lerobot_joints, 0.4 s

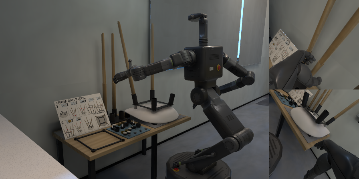R joints -49 32 9 114 75 -25 -60, 189 -301 629, 15 9 -99, 85 49 17, 96, tips 15 -12 123, 21 106 124, 4 106 125, -13 107 122, -28 104 102. L joints 65 52 -70 96 15 -56 143, 658 285 930, 71 -45 -54, -50 -86 6, 58, tips 15 -10 124, 21 -83 125, 4 -84 125, -12 -84 121, -28 -86 109. Torso joints 264. Base. Camera -926 1567 1266, 72 -66 -21, -68 -73 0
{"right_j1.pos": -49.3, "right_j2.pos": 31.9, "right_j3.pos": 9.1, "right_j4.pos": 113.9, "right_j5.pos": 75.3, "right_j6.pos": -24.8, "right_j7.pos": -59.7, "right_grip.pos": 100, "right_thumb_x.pos": 15.0, "right_thumb_y.pos": -12.1, "right_thumb_z.pos": 123.1, "right_index_x.pos": 21.1, "right_index_y.pos": 105.7, "right_index_z.pos": 124.2, "right_middle_x.pos": 4.0, "right_middle_y.pos": 106.3, "right_middle_z.pos": 125.3, "right_ring_x.pos": -12.5, "right_ring_y.pos": 106.7, "right_ring_z.pos": 121.6, "right_little_x.pos": -28.1, "right_little_y.pos": 104.4, "right_little_z.pos": 102.2, "left_j1.pos": 64.7, "left_j2.pos": 52.3, "left_j3.pos": -70.2, "left_j4.pos": 96.3, "left_j5.pos": 15.1, "left_j6.pos": -55.5, "left_j7.pos": 143.2, "left_grip.pos": 61, "left_thumb_x.pos": 15.2, "left_thumb_y.pos": -10.1, "left_thumb_z.pos": 124.0, "left_index_x.pos": 21.2, "left_index_y.pos": -83.3, "left_index_z.pos": 125.4, "left_middle_x.pos": 4.3, "left_middle_y.pos": -83.8, "left_middle_z.pos": 125.4, "left_ring_x.pos": -12.4, "left_ring_y.pos": -83.9, "left_ring_z.pos": 121.3, "left_little_x.pos": -27.9, "left_little_y.pos": -86.0, "left_little_z.pos": 109.5, "t1.pos": 264.5, "forward.pos": 0.0, "left.pos": 0.0, "turn_left.pos": 0.0}

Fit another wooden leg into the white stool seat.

{"right_j1.pos": -49.4, "right_j2.pos": 31.9, "right_j3.pos": 9.2, "right_j4.pos": 114.2, "right_j5.pos": 75.2, "right_j6.pos": -24.8, "right_j7.pos": -59.6, "right_grip.pos": 100, "right_thumb_x.pos": 14.9, "right_thumb_y.pos": -12.0, "right_thumb_z.pos": 123.1, "right_index_x.pos": 21.1, "right_index_y.pos": 105.6, "right_index_z.pos": 124.3, "right_middle_x.pos": 3.9, "right_middle_y.pos": 106.3, "right_middle_z.pos": 125.3, "right_ring_x.pos": -12.6, "right_ring_y.pos": 106.7, "right_ring_z.pos": 121.6, "right_little_x.pos": -28.2, "right_little_y.pos": 104.3, "right_little_z.pos": 102.2, "left_j1.pos": 61.0, "left_j2.pos": 46.2, "left_j3.pos": -70.0, "left_j4.pos": 85.1, "left_j5.pos": 3.1, "left_j6.pos": -54.2, "left_j7.pos": 151.2, "left_grip.pos": 61, "left_thumb_x.pos": 15.4, "left_thumb_y.pos": -10.0, "left_thumb_z.pos": 124.0, "left_index_x.pos": 21.6, "left_index_y.pos": -83.6, "left_index_z.pos": 125.1, "left_middle_x.pos": 3.8, "left_middle_y.pos": -84.2, "left_middle_z.pos": 125.0, "left_ring_x.pos": -12.3, "left_ring_y.pos": -83.7, "left_ring_z.pos": 121.3, "left_little_x.pos": -27.6, "left_little_y.pos": -85.6, "left_little_z.pos": 109.5, "t1.pos": 263.4, "forward.pos": 0.1, "left.pos": 0.1, "turn_left.pos": 0.0}
